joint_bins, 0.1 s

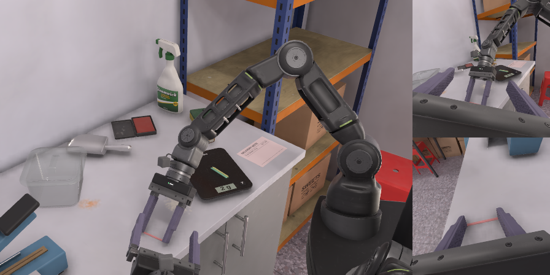R joints 14 34 19 107 32 26 84, 581 -11 17, 30 68 -67, 92 -40 0, 64. L joints 62 44 57 97 33 69 45, 525 127 172, 8 -99 -7, -93 -5 -36, 110. Torso joints 530. Camera 412 804 861, 5 -83 -55, -100 -8 4

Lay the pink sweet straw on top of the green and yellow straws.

131 128 131 129 130 127 125 141 128 128 128 128 128 128 128 255 128
